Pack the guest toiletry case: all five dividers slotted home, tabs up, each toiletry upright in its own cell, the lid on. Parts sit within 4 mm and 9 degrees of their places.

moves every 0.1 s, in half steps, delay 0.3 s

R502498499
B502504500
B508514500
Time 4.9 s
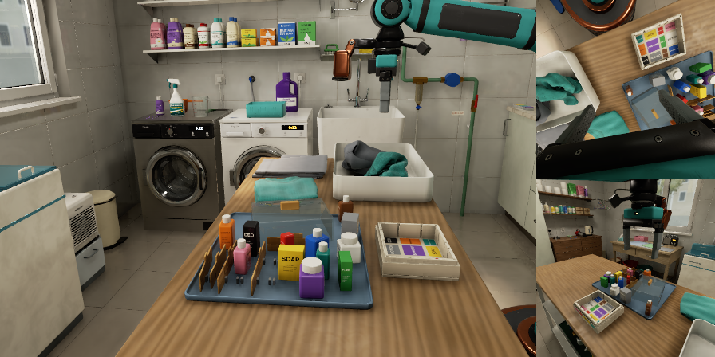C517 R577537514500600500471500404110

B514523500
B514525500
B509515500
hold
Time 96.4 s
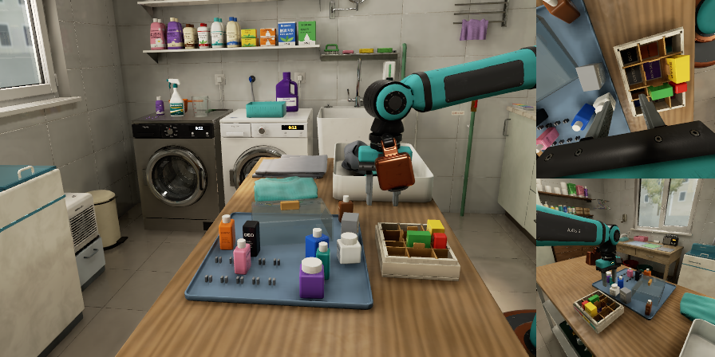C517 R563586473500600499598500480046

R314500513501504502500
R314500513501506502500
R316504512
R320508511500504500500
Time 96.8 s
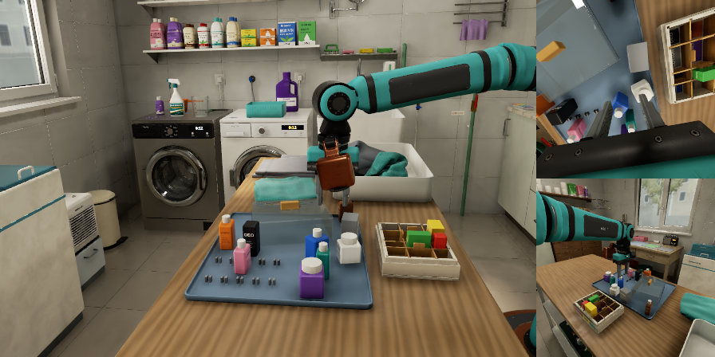C517 R535585474500600499598500478046

R339516510500504500500
R366526510
R405530507
R442528505
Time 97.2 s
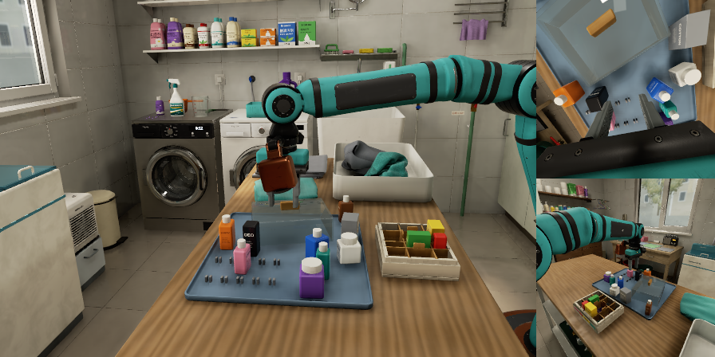C517 R507586475500600499597500476046

R472520503501500502500
hold
hold
hold
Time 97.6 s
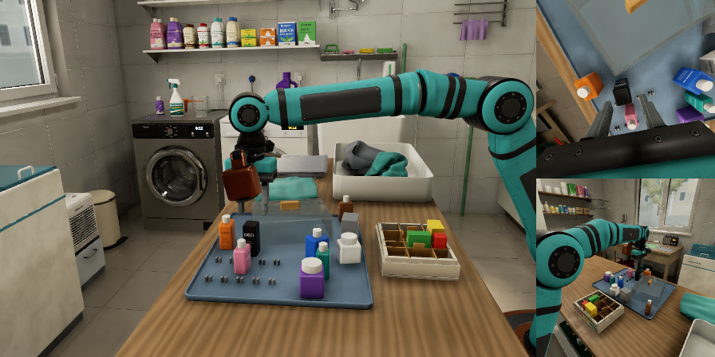C517 R492591476500600499597499475046

hold
hold
R503506501
R503516501
R503532501
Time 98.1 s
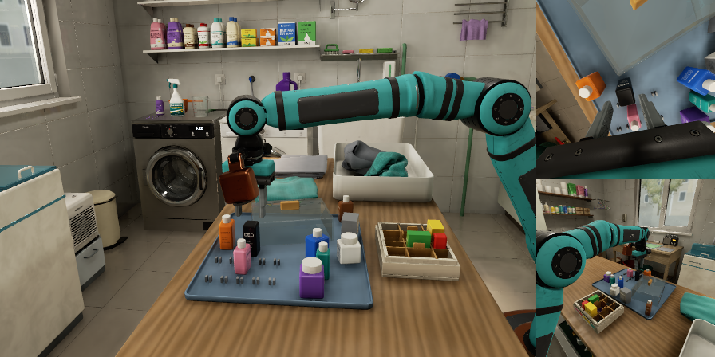C517 R491592476500600500597500475046

R503542501
R503542501
R502534499
R503522501
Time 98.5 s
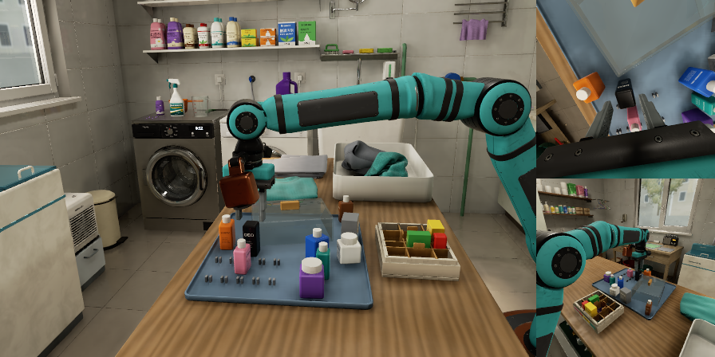C517 R491595476500600500597500475046

hold
R503502501
R503498501500500500479
hold
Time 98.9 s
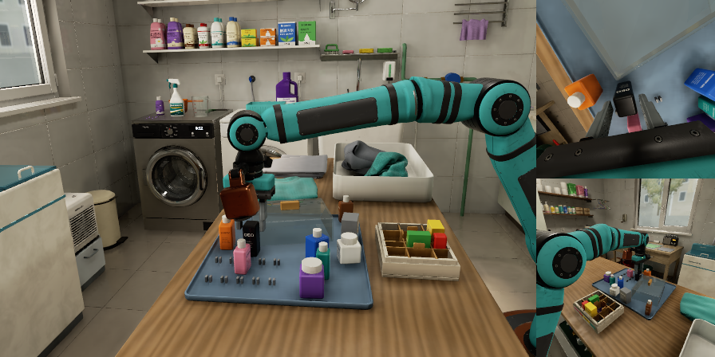C517 R491601476500600500597500475046

hold
hold
hold
hold
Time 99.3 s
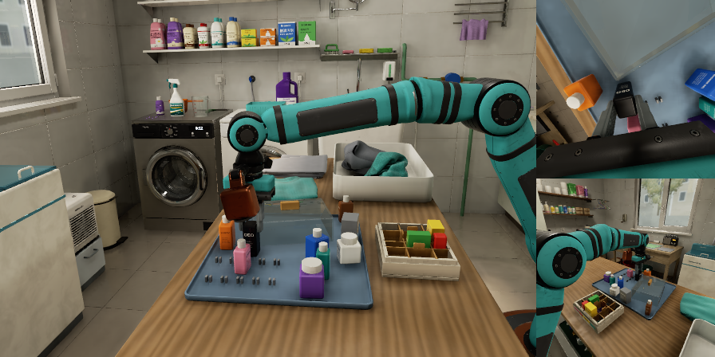C517 R491601476500600500597500475033

R503482501500500500490
R503464501
R503430501
R506398500
R520370502500504500500
R542360505500510500500
R586382511500530500500
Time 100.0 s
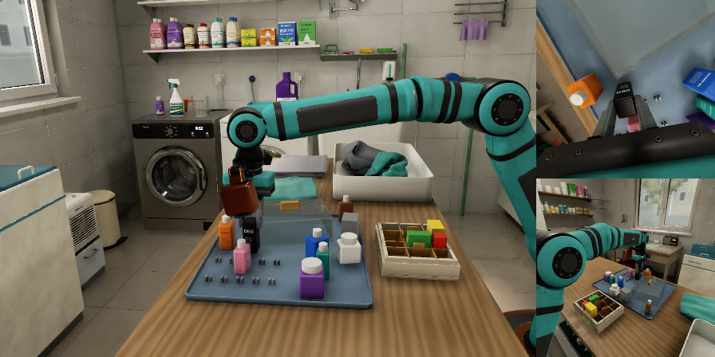C517 R491597476500600500597500475032

R630416517500554500500
R664452522500576500500
R681476523500590500500
R685490524500598500500
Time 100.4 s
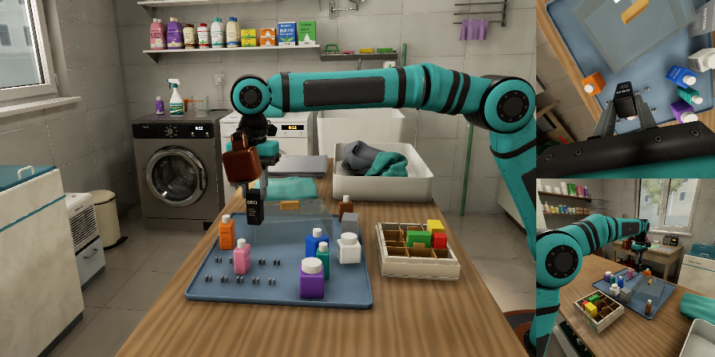C517 R495579477500600500595500470032

R686496525500600500500
R688496525500602500500
R688498525498602501500
R688502525500602500500
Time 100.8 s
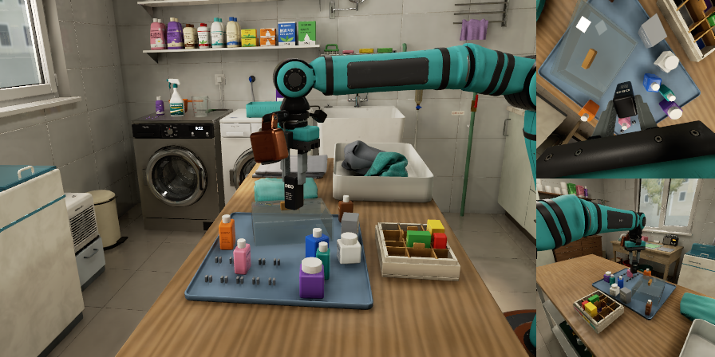C517 R520573480500600500575500434032

R685508524500600500500
R678528522500590500500
R663548519500574500500
R619568514500550500500
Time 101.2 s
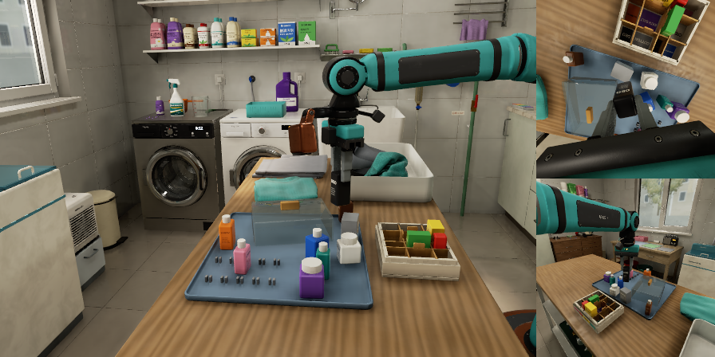C517 R548573484499600500531500405032

R571578510
R531568504499512498500
R511548502
R506524500
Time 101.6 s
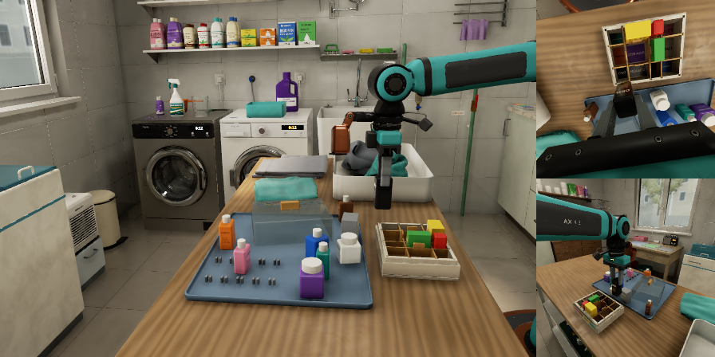C517 R573579487499600500489500401032

hold
R504502499
hold
hold
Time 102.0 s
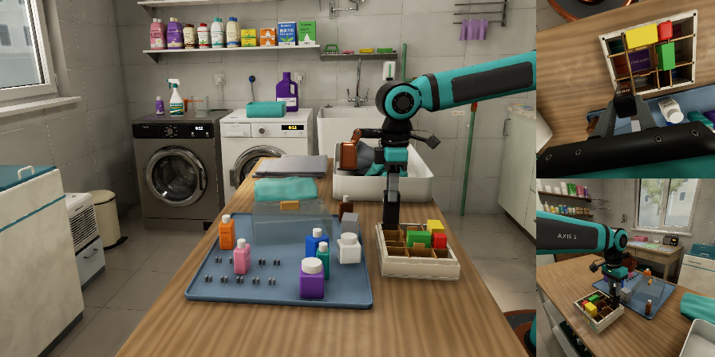C517 R576588488500600500483500401032

hold
R501508502
R501520502
R501532502
R500538500
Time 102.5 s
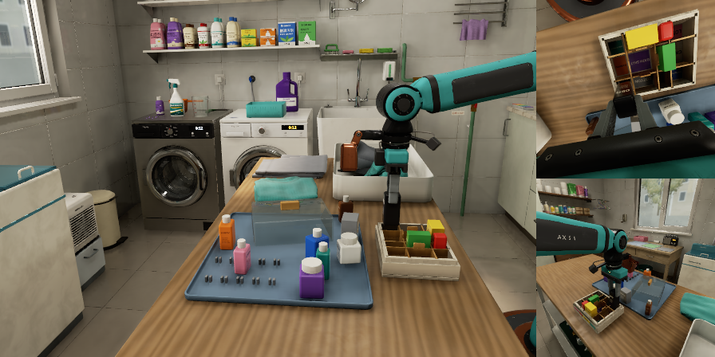C517 R576589488500600500483500401032

R500540500
R502540499
R502536499
R502532499
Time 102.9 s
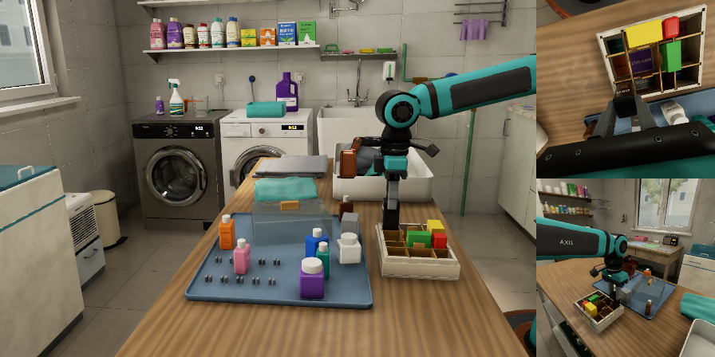C517 R576593488500600500483500401032

hold
hold
hold
R503500501
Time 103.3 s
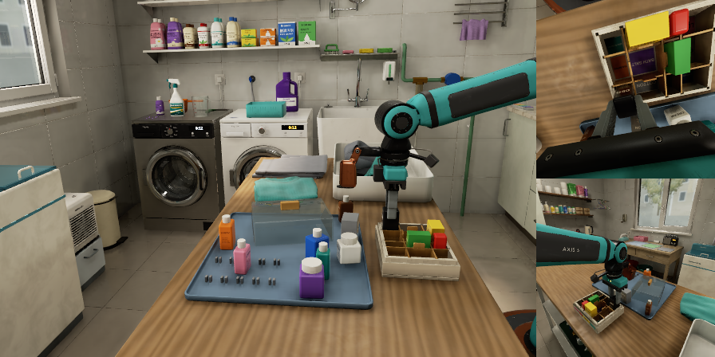C517 R576599488500600500483500401032

hold
hold
R503500501500500500510
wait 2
R502498499
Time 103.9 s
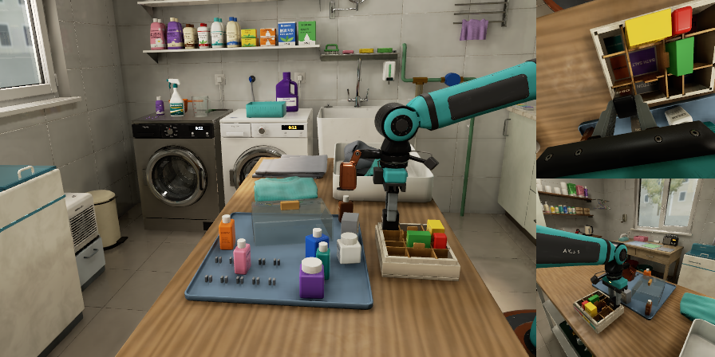C517 R576600488500600499484499401032

R502490499
R502476499
R499456498500494500500
R496436499500486500500
R487432498500466500504
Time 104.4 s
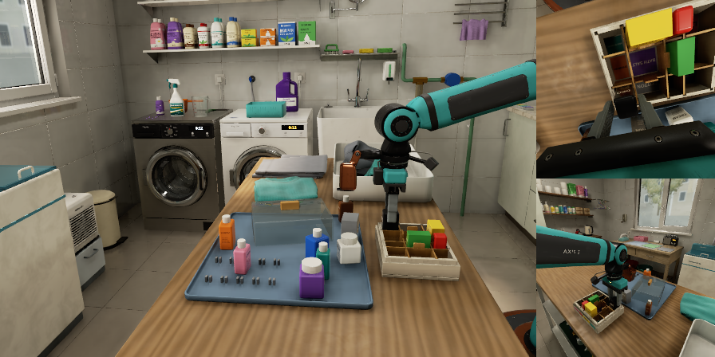C517 R576600488500600500484500401042

R475436500500444500500
R461452498500424500507
R451466500500412500500
R445478500500406500500
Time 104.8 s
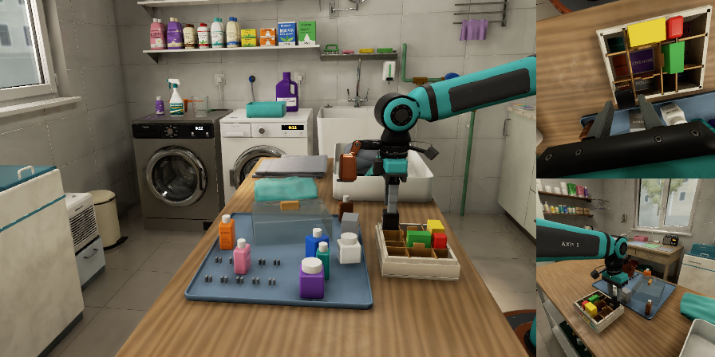C517 R575593488500600500489500401044

R442486498500404500500
R441492499501404502500
R441498499501404502500
R441504499501406502500
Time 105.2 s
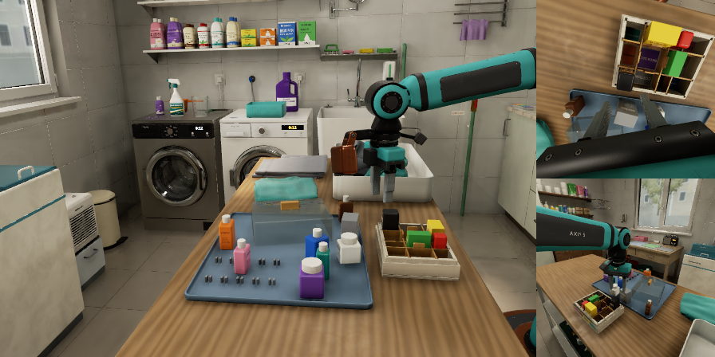C517 R569587487500600500531500405051

R442510498500408500500
R451516498500418500500
R460524499500430500500
R473526501500450500500
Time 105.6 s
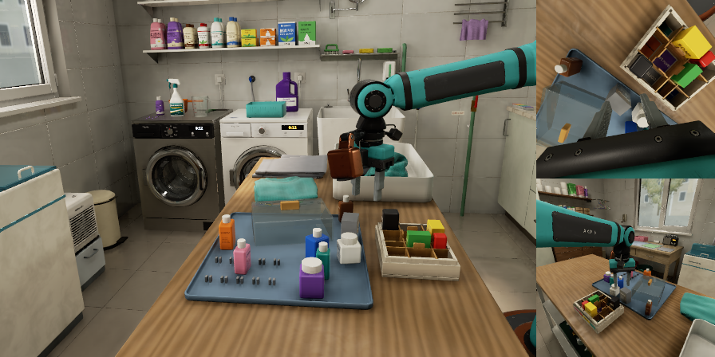C517 R560586487500600500573500431051

R484524501500468500500
R492518501
hold
hold
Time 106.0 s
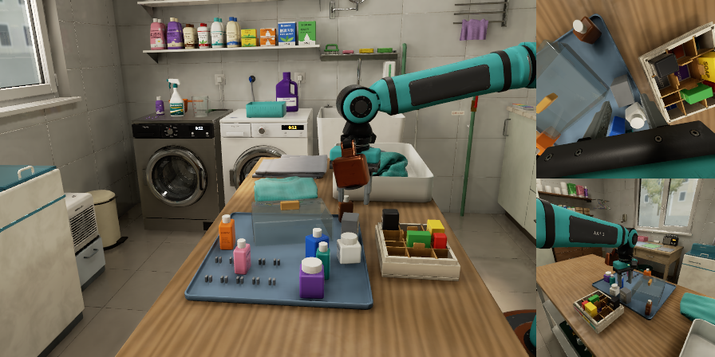C517 R553590487500600500594500465051

hold
hold
R503508501
R503520501
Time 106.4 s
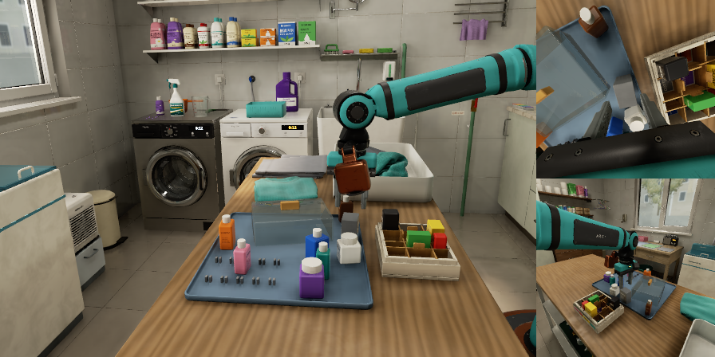C517 R551592487500600500596500472051

R503540501
R503552501
R503554501
R503544501
R502528499
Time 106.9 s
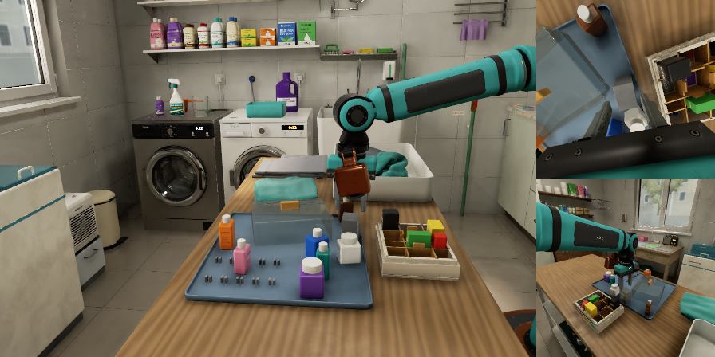C517 R551595487500600500596500471051

hold
hold
R503498501501500502479
R503498501
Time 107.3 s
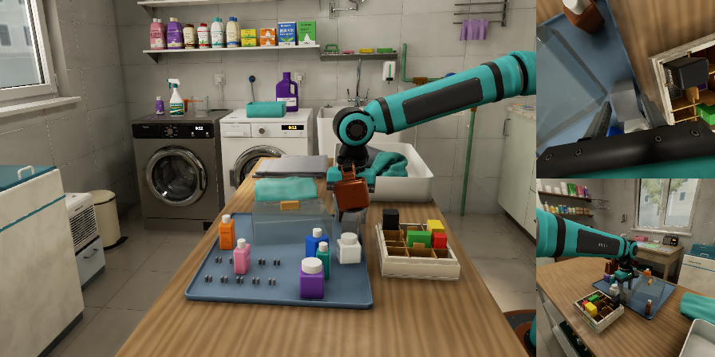C517 R551602487500600500596500471051

hold
hold
hold
R502498499500500500490
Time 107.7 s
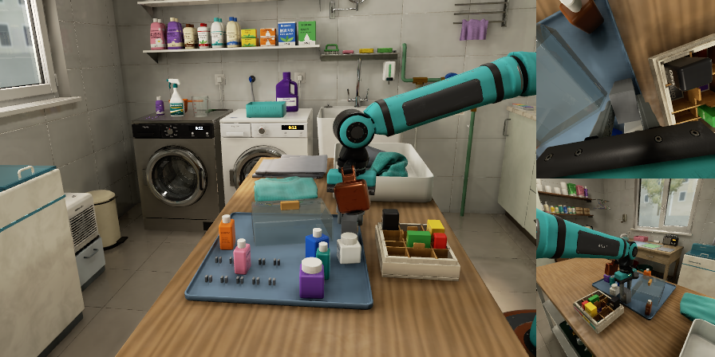C517 R551603487500600500596500471037

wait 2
R503486501
R503470501
R503442501
R503416501
R503384501
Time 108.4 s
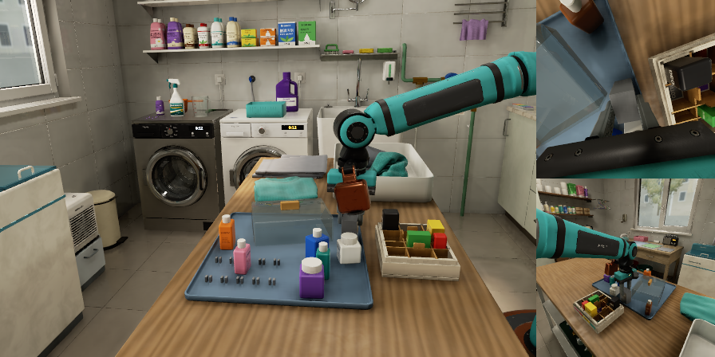C517 R551603487500600500596500471036

R509364497
R540368480500494500500
R576390462500488500500
R608432446500484500500
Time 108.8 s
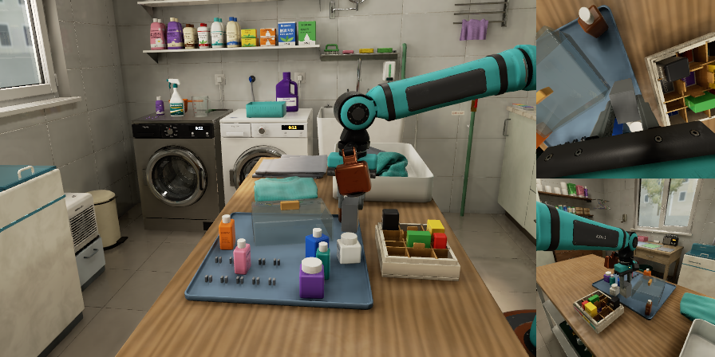C517 R551590487499600500596501471036

R621470440500482500500
R605508449499484498500
R578530463499488498500
R547534478
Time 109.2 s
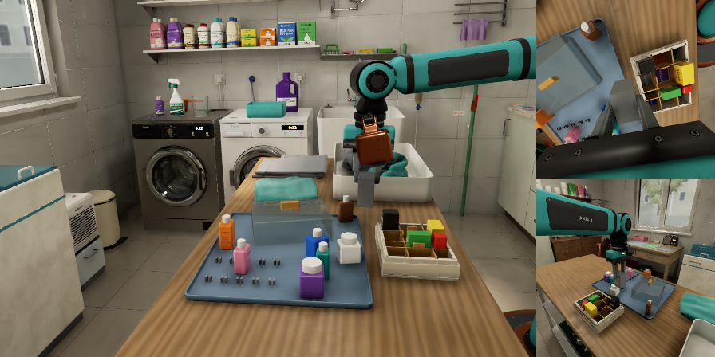C517 R562575481499600500597501477036

R523528488
R513516494
hold
hold
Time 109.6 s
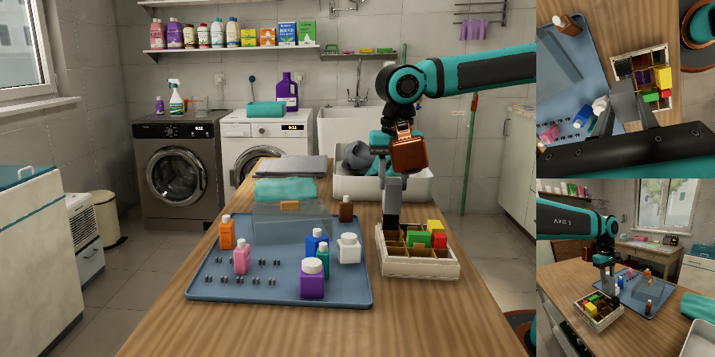C517 R573578476500600500599500483036

hold
hold
R503512501
R502528499
R502546499
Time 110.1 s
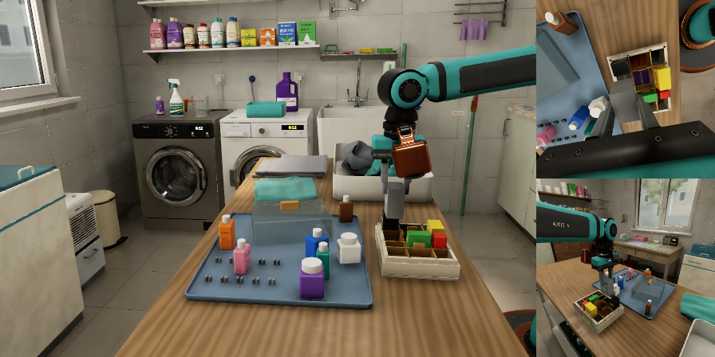C517 R574580475500600500599500483036

R502556499
R502560499
R503558501
R503554501
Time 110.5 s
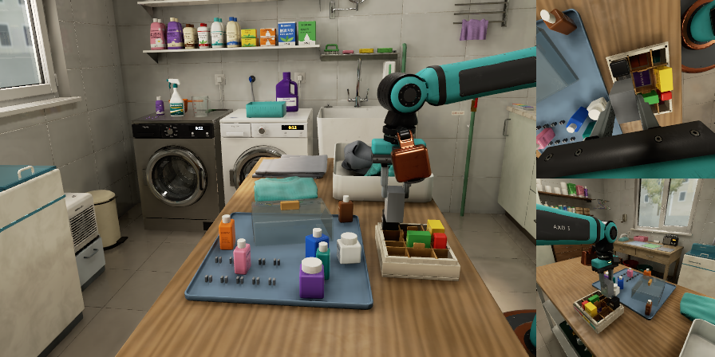C517 R574583475500600500599500483036

R503548501
R503544501
R500542500
R502538499
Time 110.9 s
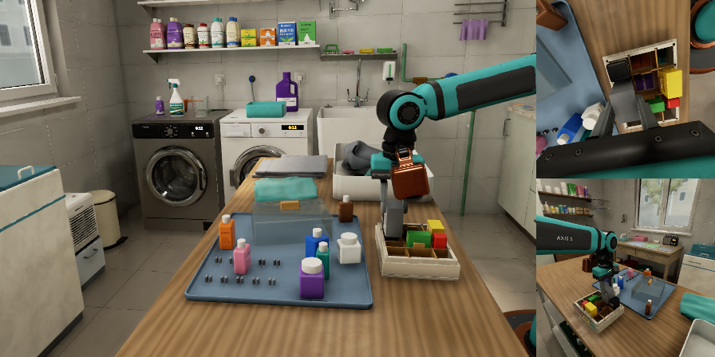C517 R574592475500600500599500483036

R502532499
R503522501
hold
hold
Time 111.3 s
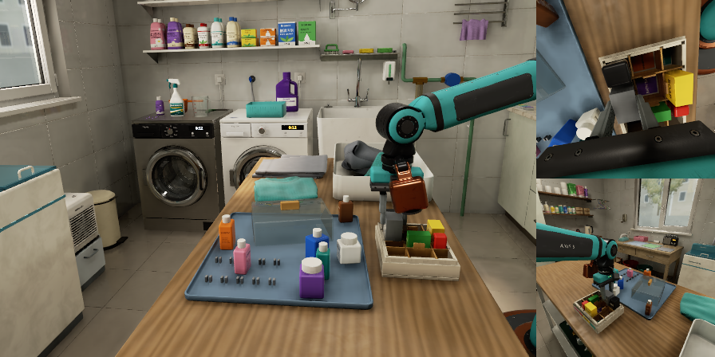C517 R574599475500600500599500483036

hold
R502498499500500500511
hold
hold
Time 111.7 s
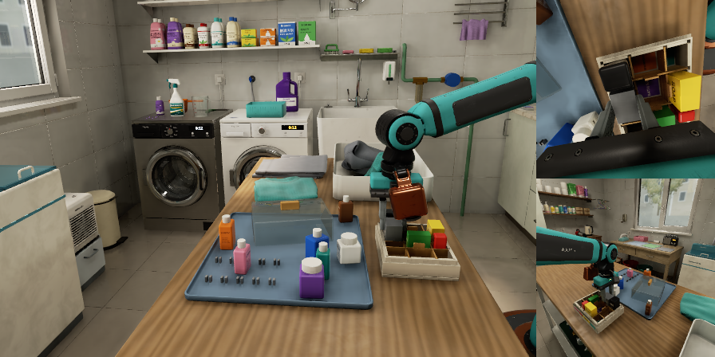C517 R574602475500600500599500483036

hold
R503496501
R503484501
R501468502
R498442501
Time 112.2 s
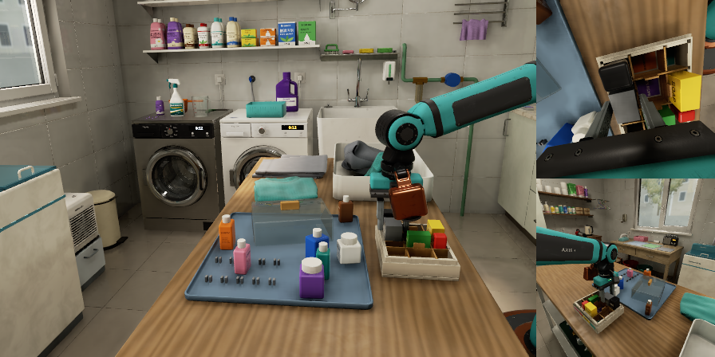C517 R574602475500600500599500483047

R490420497500498500503
R454414484500490500500
R415424468500480500500
R377452455500474500500
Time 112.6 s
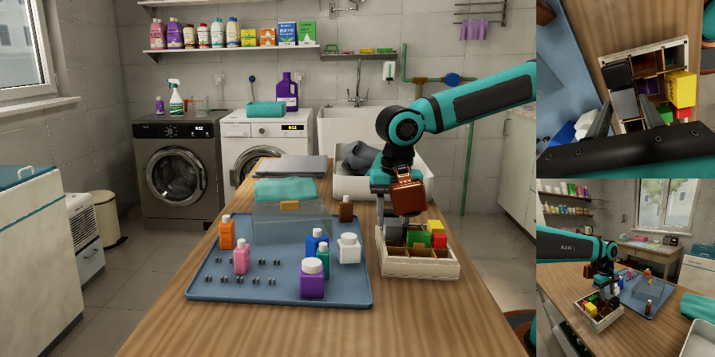C517 R574599475500600500599500483047

R362482450500472500500
R379510455500476500500
R408528466500480500500
R444532479
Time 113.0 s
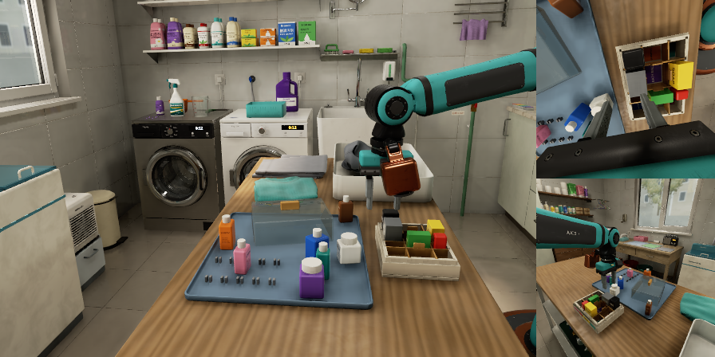C517 R565587472500600500600500491050

R471526489
hold
R497506499
hold
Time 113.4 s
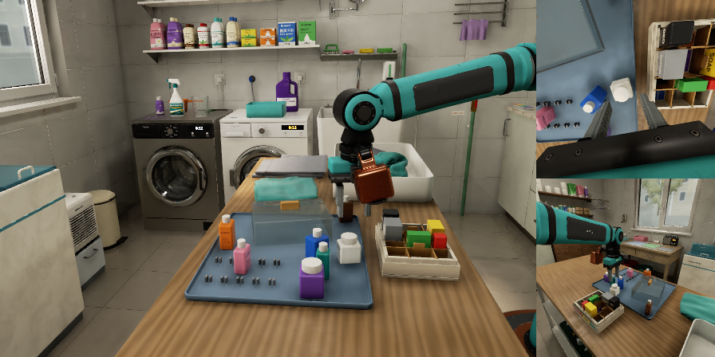C517 R548590466501600500600499502050

hold
hold
R503510501
R503522501
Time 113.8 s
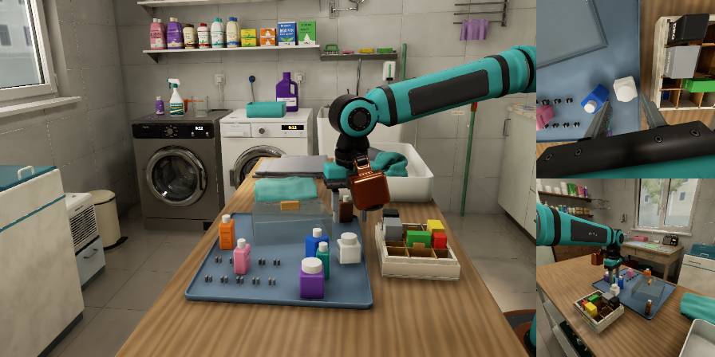C517 R547592465500600500600500503050

R503542501500498500500
R503556501
R503556501
R503548501
R503530501499498503500
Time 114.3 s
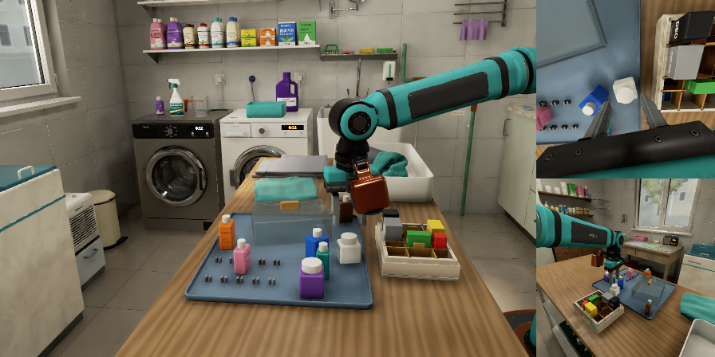C517 R547595465500600500600500503050

hold
hold
R503498501500500500478
hold
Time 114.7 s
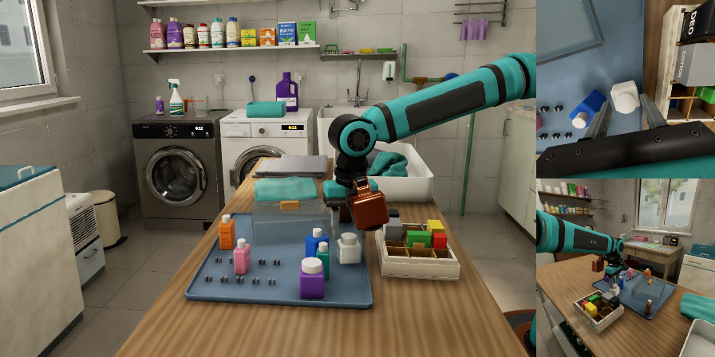C517 R547603465500600500600500504050

hold
hold
hold
hold
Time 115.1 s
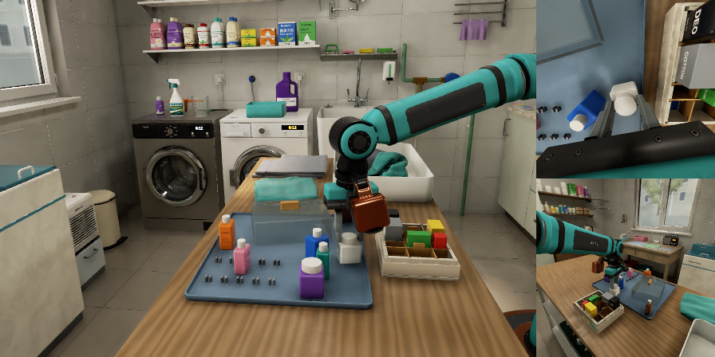C517 R547604465500600500600500504036

R503486501500500500490
R503470501
R503442501
R503416501
R504384501
R514366497500502500500
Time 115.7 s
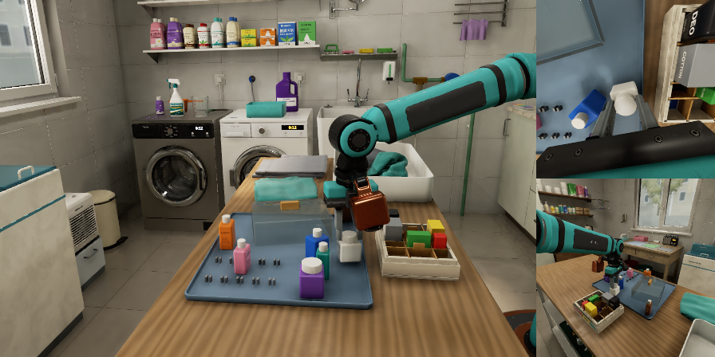C517 R547602465500600500600500504035

R547376484500508500500
R589402470500514500500
R627438457500520500500
R648468450500522500500
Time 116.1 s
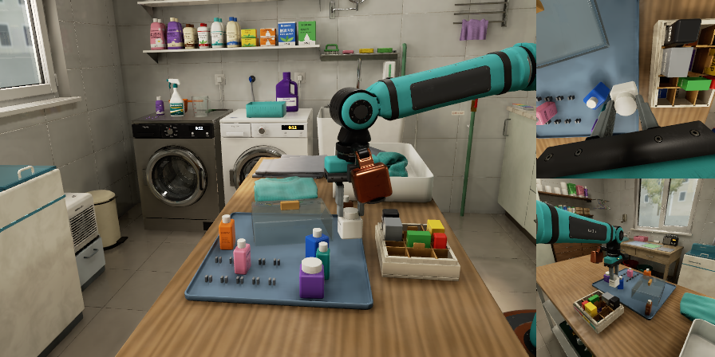C517 R547586465500600500600500504035

R651496448500524500500
R642516452498524501500
R614532461498520501500
R580542473
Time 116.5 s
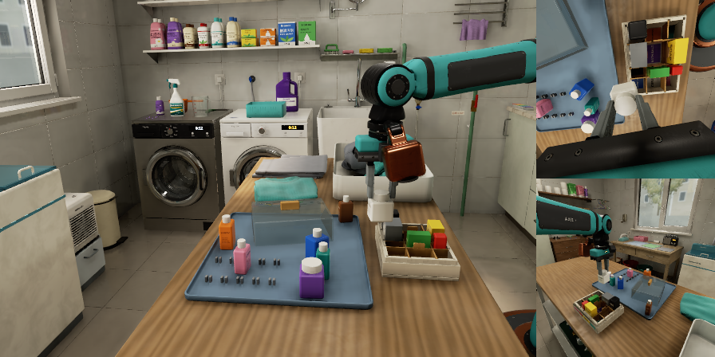C517 R565576459500600500600500494035

R546540486
R523530492
hold
R506506500
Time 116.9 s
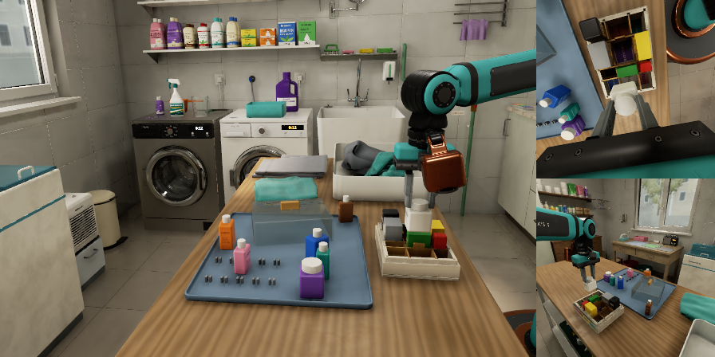C517 R581581453499600500599501484035

hold
hold
hold
R502510499
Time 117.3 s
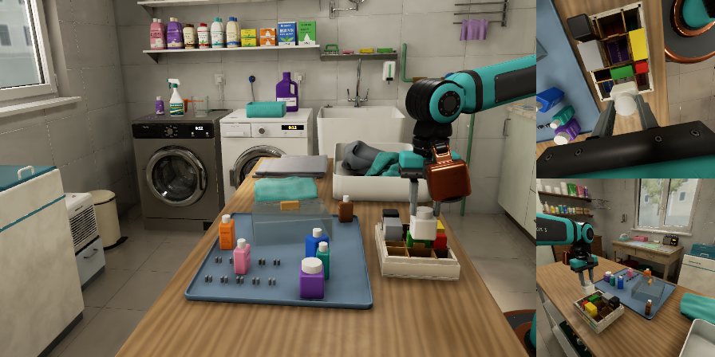C517 R583584452500600500599500484035

R502522499
R502538499
R500548500
R503550501
R501548502
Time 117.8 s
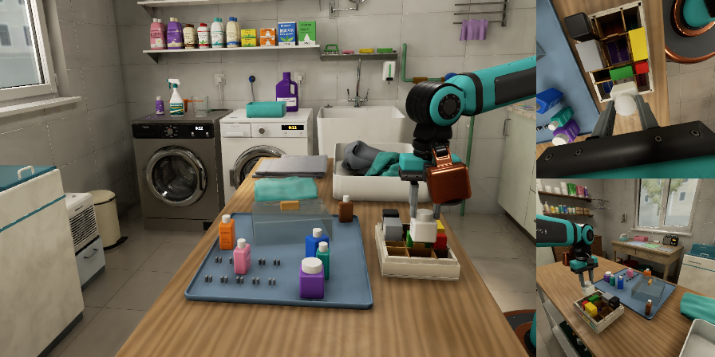C517 R583586452500600500599500484035

R503544501
R503540501
R502538499
R503536501
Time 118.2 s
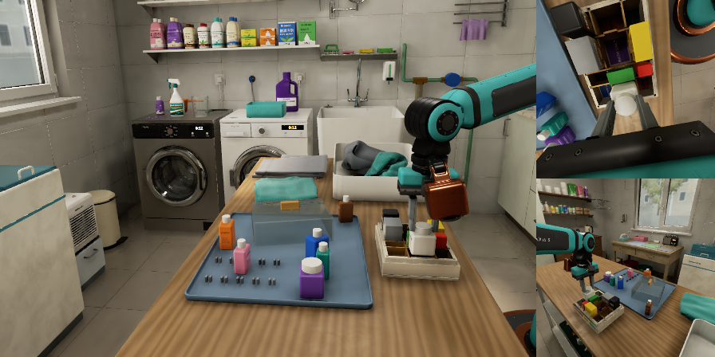C517 R583594452500600500599500484035

R502532499
R503526501
R503518501
hold
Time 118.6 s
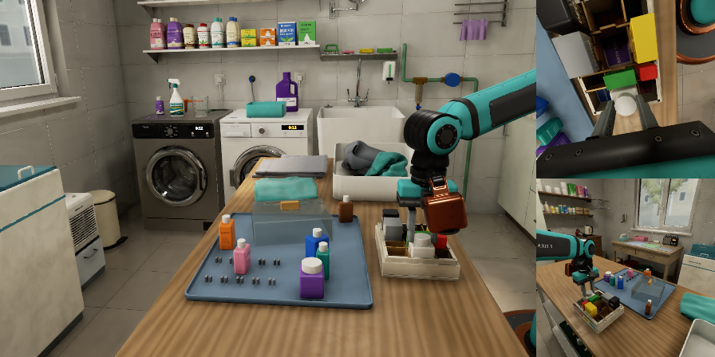C517 R583600452500600500599500484035

hold
hold
R503498501
hold
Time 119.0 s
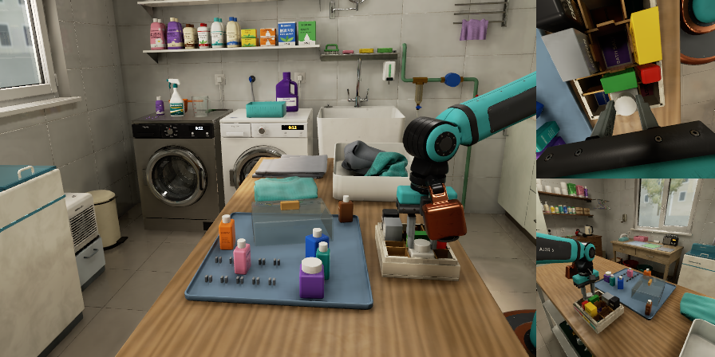C517 R583603452500600500599500484035

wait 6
R503498501500500500510
R503498501500500500509
hold
R502488499
R500474500
R493448498500506500500
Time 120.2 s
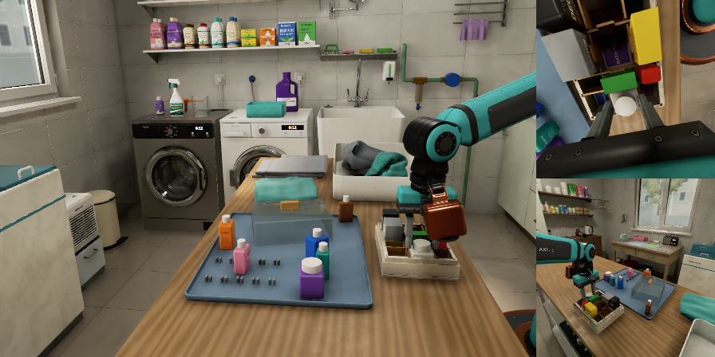C517 R583603452500600500599500484044

R479422494500514500504
R452412484500534500500
R420420475500560500505
R391440465500582500500
